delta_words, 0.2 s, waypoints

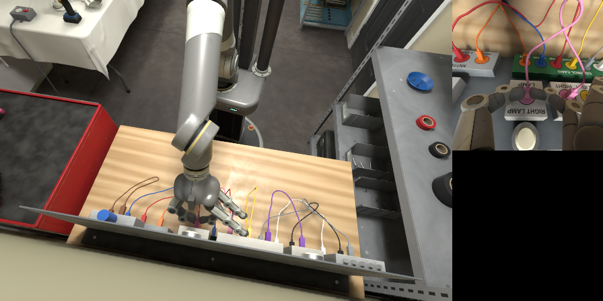R -56 646 109, -2 88 -47, 99 -4 -11, 6, tips 0 -16 157, 30 123 158, 0 13 159, -30 128 154. Base. Camera 1666, 3 89 46, 100 -3 0

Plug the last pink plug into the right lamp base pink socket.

R away 2 tipaway 0 close 6t500506497i500501499m500490495r500500499 B500500500
